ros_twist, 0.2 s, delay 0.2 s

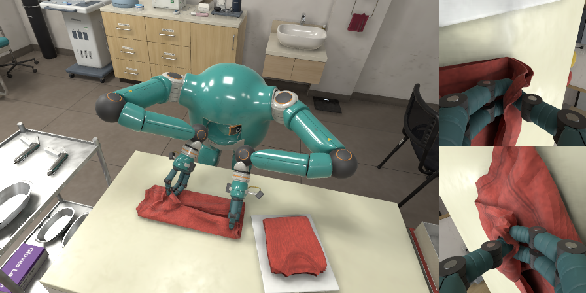R 461 -115 806, 66 -24 -71, -60 40 -70, 0, tips 0 -7 143, 12 5 144, -12 6 144. L 529 124 795, 72 -1 -70, 70 -1 72, 0, tips 0 5 142, 12 -7 144, -12 -7 145. Base. Camera 1024 155 1545, -75 -14 -64, -22 97 5

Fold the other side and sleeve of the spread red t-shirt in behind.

right_twist: {linear: {x: -0.004, y: 0.000, z: 0.003}, angular: {x: 0.13, y: 0.42, z: 0.04}}
right_gripper: {position: 0.024}
right_thumb: {thumb_x: 0.000, thumb_y: -0.039, thumb_z: 0.008}
right_index: {index_x: 0.000, index_y: 0.034, index_z: 0.009}
right_middle: {middle_x: 0.000, middle_y: 0.036, middle_z: 0.009}
left_twist: {linear: {x: -0.019, y: -0.004, z: 0.005}, angular: {x: 0.01, y: 0.23, z: 0.00}}
left_gripper: {position: 0.024}
left_thumb: {thumb_x: 0.000, thumb_y: 0.038, thumb_z: 0.005}
left_index: {index_x: 0.000, index_y: -0.029, index_z: 0.005}
left_middle: {middle_x: 0.000, middle_y: -0.033, middle_z: 0.005}
cmd_vel: {linear: {x: 0.000, y: 0.000}, angular: {z: 0.00}}
